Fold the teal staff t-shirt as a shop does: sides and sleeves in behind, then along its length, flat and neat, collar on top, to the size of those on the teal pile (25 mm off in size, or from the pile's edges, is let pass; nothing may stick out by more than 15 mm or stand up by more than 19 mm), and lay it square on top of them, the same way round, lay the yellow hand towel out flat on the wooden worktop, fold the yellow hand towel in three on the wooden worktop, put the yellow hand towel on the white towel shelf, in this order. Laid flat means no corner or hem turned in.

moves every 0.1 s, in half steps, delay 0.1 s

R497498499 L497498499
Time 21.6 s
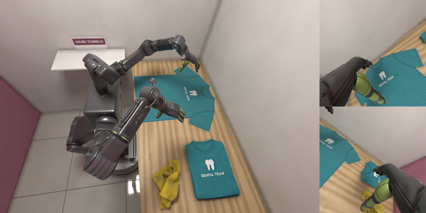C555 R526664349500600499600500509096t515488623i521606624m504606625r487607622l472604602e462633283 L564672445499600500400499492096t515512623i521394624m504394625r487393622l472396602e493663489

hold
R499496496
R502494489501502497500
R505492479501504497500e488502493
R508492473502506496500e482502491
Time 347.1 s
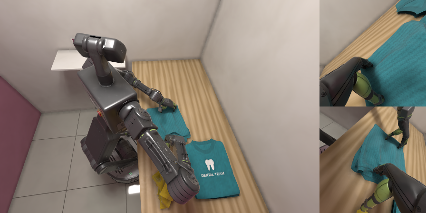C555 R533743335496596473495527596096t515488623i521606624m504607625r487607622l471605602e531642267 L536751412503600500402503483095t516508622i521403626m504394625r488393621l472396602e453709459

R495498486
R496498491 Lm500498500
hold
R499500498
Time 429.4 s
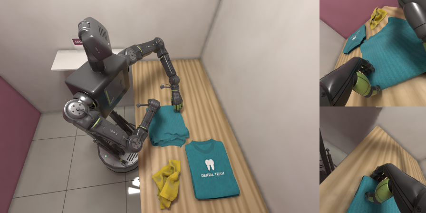C555 R502748413500600495492505600046t515516624i521577625m504577625r488578622l472580609e479696322 L548749421501600496471505596046t515483625i521423625m504423625r488422622l472420609e509666503

R497504499 L499504498
R497504499 L499504498
R497506499 L497502499
R496506498 L497502499
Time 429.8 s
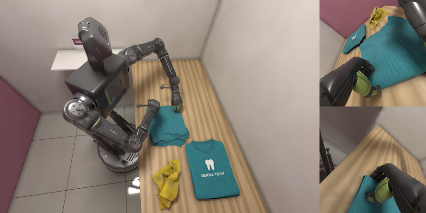C555 R502749413500600495491505600046t515516624i521577625m504578625r488578622l472580609e478696322 L549750421501600495471505596046t515483625i521423625m504423625r488422622l472420609e509667503

R498504497 L497504499
hold
R499504498
L497504499i501499501
R499504498i500501501
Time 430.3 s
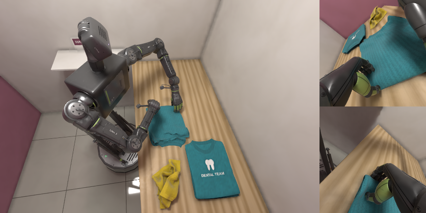C555 R502750413500600495491505600047t515516624i521577625m504578625r488578622l472580609e478696322 L549750421501600495471505596045t515483625i521423625m504423625r488422622l472420609e509667503

Rt500501500
Li500499500m499499500
R498504497i500499500m500499501 Lt501501500
hold
Ri500499499 Lm500499501
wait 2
Rt500502500m500500499
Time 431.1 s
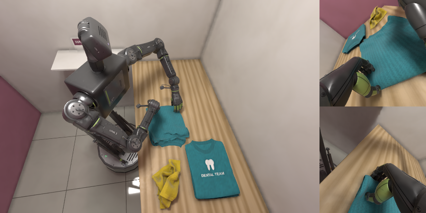C555 R502750413500600495491505600046t515516624i521577625m504577625r488578622l472580609e478696322 L549750421501600495471505596046t515484624i521423626m504423625r488422622l472420609e509667503

hold
hold
Lt500501500
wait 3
Rm499500500
hold
Li500498500
hold
Rt501502500
Rm501501500
hold
R499504498
Rt501503500
Rm500499500
Rt500503500 Li499499500
hold
Lt499501500
hold
hold
Rt500505500i500498500m500499500r500494500l500495500 L497504499t500496500i501502500m500501500r500506500l500506500
R499506498t501515498i500493500m500496500 Lt501485498i500508499m500504499
Rt502525495i500488498m500494499l500495500 Lt502475495i500513498m500507499
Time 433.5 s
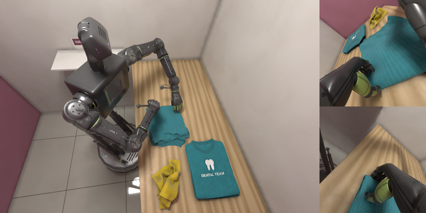C555 R502750413500600495491505599043t515517624i521575625m504576625r488574622l472576609e478696322 L549750421501600495471505596042t515481624i521424625m504424625r488426622l472425609e509667503

Rt502526494i500488498m500493499r500497500l500497500 L497506499t502476494i500514498m500508499r500503500l500503500
Rt502521495i500490498m500493499r500495500l500495500 Li500511498m500507499r500504500l500504500
Rt501507499i500495500r500494500l500494500 Lt500496499i500506499r500506500l500506500
R496504498t500502500i500497500l500496500 L495506503t500500501m500504500r500504500l500504500
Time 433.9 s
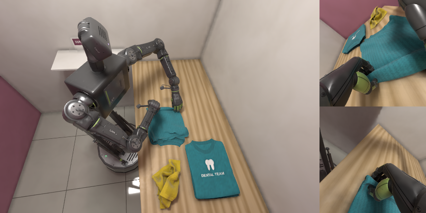C555 R502750413500600495491505600015t516537621i521565624m504570624r487570622l472572609e478697322 L549751420501600495471505596016t516462620i521433624m504430624r488430622l472428609e509667503

Rt500496502i500501501m500500501r500499500l501500500 Lt499506502i500501500m500501500r500501500l501500500
R496506498t499489503i500505501m500502501r500503500l500504500 Lt499511503i500497501m500499501r500497500l501496500
Rt499486503i500506501m500503501r500504500l500505500 Lt499513503i500496501m500498501r500496500l500495500
Rt500485503i500506501 Lt500511502i500496501m500498501r500496500
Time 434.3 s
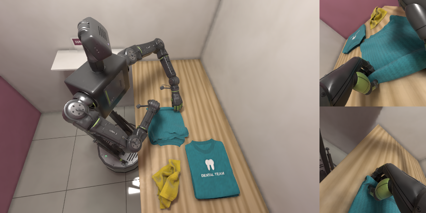C555 R502750413500600496491504600022t515533622i521569625m504570625r487571622l472572609e478697322 L549751420502600495471506596027t515473623i521432625m504430624r488430622l473428609e509667503

Rt500485502i500503500m500502500 Lt500508501i501496501m500498501r500497500
R500508493t500486502i500501500 L496508501t500506501i501496501r500497500
R500508493t500487502m499500500 Li501495501
Rt500499501i500498500m500499500r500494500l500494500 L496506501t500495500i500499501r500506500l500506500
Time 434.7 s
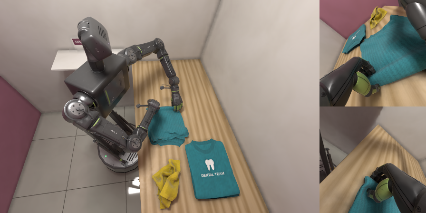C555 R502750413500600496491505600032t515525623i521572625m504572625r487572622l472574609e478697322 L549751421502600495471506596036t515481625i521431625m504429625r488427622l472426609e509667503

Rt501512498i500493499m500496499 Lt501482497i500505499m500503500
Rt503524493i499487497m501494498 Lt502472492i500511497m500506498
Rt503527491i499486496m500493498 Lt502474491i500513496m500507498r500504500l501503500
R499506498t503525490i499488496m500493498r500498500l500498500 Lt502481493i500512497m500507499r500503500l500502500
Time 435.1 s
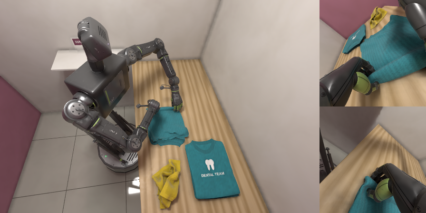C555 R502750412501600495491505600015t516535621i521563624m504568624r487567622l472568609e478697322 L549751420502600495471506596016t516464622i521434624m504432624r488433622l472432609e509667503

Rt502515495i500492498m500495499r500497500l500498500 Lt501488496m500505500r500503500l500502500
Rt502516494i500489497m500495499r500496500l500497500 L495506503t502480492i499515496m500507499r500503500l500502500
R497504499t502515495i500490498l500497500 Lm500507498r500504500l500503500
R496506498t502519492i500487496m500494499r500496499l500497500 Lt503477490i499517495m500509498r500504499l500503500
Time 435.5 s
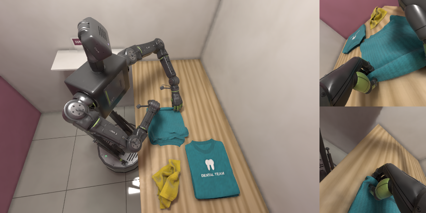C555 R502751413500600495491505600008t516540621i521562624m504564623r487565622l472566609e478697322 L549751420502600495471506596011t516461621i521436624m504435624r488435622l472435609e509667503

Rm500494499r500496499l500497500 Lt503479490r500505499l500503500
Rt503524488i500483494m500492498r500496499 Lt504472485i499520493m501510497
Rt503524489l500498500 Lt503473486r500504500l500502500
Rt504529484i499481492m501491496r500496500 Lt504469483i499522491m501511496r500504500l500502500
Rt505531482i498480492m501490496l500498500 Lt504468482i500523491
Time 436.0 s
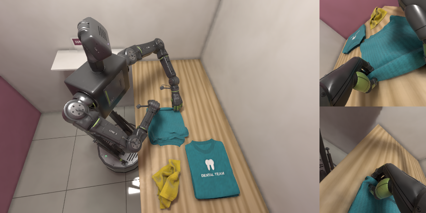C555 R502751413501600495492505600006t516541621i522561624m504562624r487562622l472562609e478697322 L549751420502600494471506596008t516461622i519437625m505438624r487439622l472439609e509667503

Rt505532482i498479492m501489496r501496500 Lt505467482m500511496r500504499l500502500
Li501524491
Ri500478491l501499500 L495506503t504467481m500511496r500504499
Rt505533481m500489496r500496499l500498500 Lt504466481i498525490m500512496l500502500
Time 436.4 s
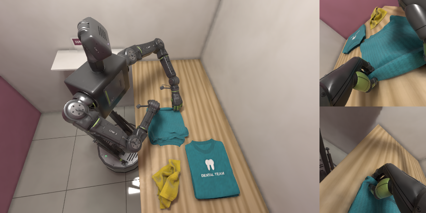C555 R502750413500600495491505600006t516541621i520561625m504562624r488561623l472560609e478697322 L549751420502600495471506596007t518460622i523438625m504439624r487440622l472441609e509667503

R499506498i500477491 Lt503466480r500504499
Rr500496499 Lt503465480r501504499
R496506498m501488495r500496499l500499500 Lt502463479m500512495r501504499l501502500
Rt505534480i498477490r500495499l501499500
Rm501488495 Lr500504500
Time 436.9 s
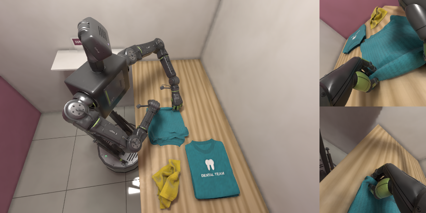C555 R502750413501600496491504600005t517541622i523561625m504561625r487559623l473558609e478697322 L549751420502600495471506595006t519462623i528440625m504441624r488442622l473444609e509667503

Rl500499500
Rt504535480i497477490
Rm500488495 Li491523490
Rl500499500 L494508502
Ri497476490m500487495 Lt502462478
R496506498t504535479r501496499 Lr500503499l500501500
Lm501512495
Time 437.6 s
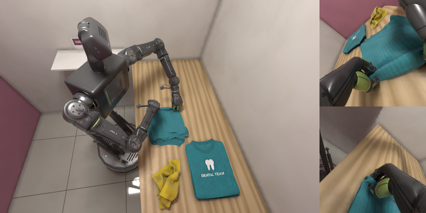C555 R502750413500600496491504600005t514541622i516561625m503560625r487558623l472557609e478697322 L549750420502600495471506596006t519462623i528441625m503441624r487443623l473444609e509667503

Rt506536479r501496499l500499500
Rm502487494 Lr501504499
Ri504475489 Lt502461478i492523490
R499504496 L494504502
R499496496r500496499 L494498502i493525489
